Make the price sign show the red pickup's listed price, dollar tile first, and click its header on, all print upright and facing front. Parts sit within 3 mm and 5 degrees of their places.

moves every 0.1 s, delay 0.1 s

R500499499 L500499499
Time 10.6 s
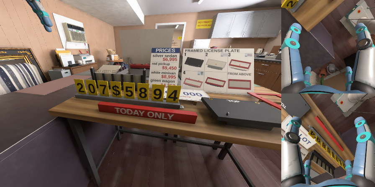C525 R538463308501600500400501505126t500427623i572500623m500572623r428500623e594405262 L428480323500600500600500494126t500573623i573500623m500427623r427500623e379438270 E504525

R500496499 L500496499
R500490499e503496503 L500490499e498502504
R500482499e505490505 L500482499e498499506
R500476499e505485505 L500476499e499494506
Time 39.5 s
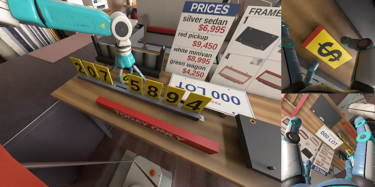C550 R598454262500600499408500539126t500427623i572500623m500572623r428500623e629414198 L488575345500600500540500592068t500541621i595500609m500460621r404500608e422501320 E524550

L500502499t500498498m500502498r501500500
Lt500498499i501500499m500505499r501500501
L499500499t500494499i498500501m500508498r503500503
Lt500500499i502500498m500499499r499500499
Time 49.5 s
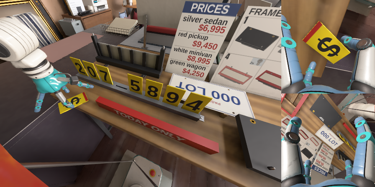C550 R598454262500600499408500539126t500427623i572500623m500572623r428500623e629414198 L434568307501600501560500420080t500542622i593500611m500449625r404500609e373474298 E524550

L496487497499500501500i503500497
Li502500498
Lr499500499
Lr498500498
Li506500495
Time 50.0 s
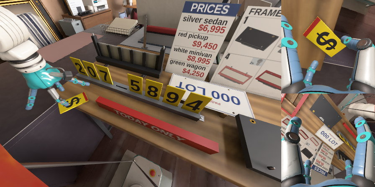C550 R598454262500600499408500539126t500427623i572500623m500572623r428500623e629414198 L433565307500600500560500420071t500542622i591500613m500458622r405500610e373472298 E524550

Lt500504502i503500498m500496502r501500501
Lt500514503i495500503m500486503r509500506
Lt500521502i484500510m500476502r517500511
Lt500524499i480500511m500475499r520500511
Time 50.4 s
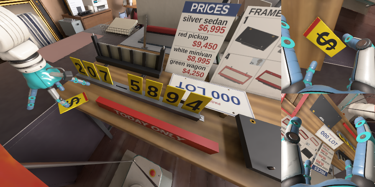C550 R598454262500600499408500539126t500427623i572500623m500572623r428500623e629414198 L433565307500600500560500420095t500554625i588500615m500446625r413500616e373472298 E524550

Li485500508m500481497
Lt500511498m500490498
hold
Lr501500501
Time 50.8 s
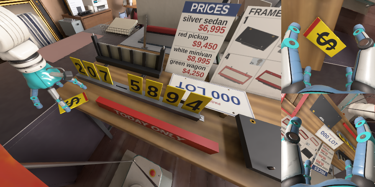C550 R598454262500600499408500539126t500427623i572500623m500572623r428500623e629414198 L433565307500600500560500420126t500572623i573500623m500427623r427500622e373472298 E524550

Lt500497500i496500501m500503500r504500501
L497500500500502497500
L495501501501504494500t500496500i496500500m500504500r505500500
L493501502501505493500i498500500r501500500
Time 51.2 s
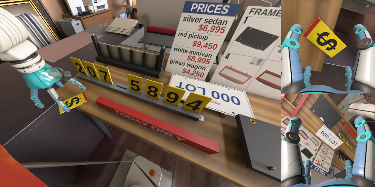C550 R598454262500600499408500539126t500427623i572500623m500572623r428500623e629414198 L432566307505600500557498418125t500569623i569500624m500430623r431500624e372470297 E524550

L492500501501506493500t500496501i494500502m500506502r506500502
L492500501502506492500t500498500i498500500m500503500r503500500
L492501500503506491500t500496500i497500500m500504500r504500500
L492500500503507491500m500502499r502500499
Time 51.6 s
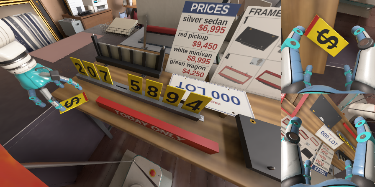C550 R598454262500600499408500539126t500427623i572500623m500572623r428500623e629414198 L429566308517599502549494413117t500566624i566500624m500435624r435500624e369464293 E524550

L491500500504508491500t500493500i494500499m500506499r502500499
L491500500505507491500t500497499i492500499m500503499r503500499
L492500498505507491500t500494500i494500500m500504500r507500500
L491500498505508491500t500494500i496500500m500505500r505500500
